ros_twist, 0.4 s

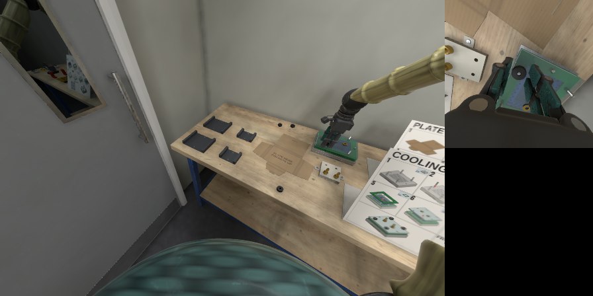R 728 -522 85, 1 0 -100, 93 -37 0, 35. Base. Camera 132 2 596, 72 3 -70, 4 -100 0

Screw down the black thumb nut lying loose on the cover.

twist: {linear: {x: 0.001, y: 0.001, z: 0.000}, angular: {x: -0.02, y: -0.01, z: 2.22}}
gripper: {position: 0.035}
cmd_vel: {linear: {x: 0.000, y: 0.000}, angular: {z: 0.000}}
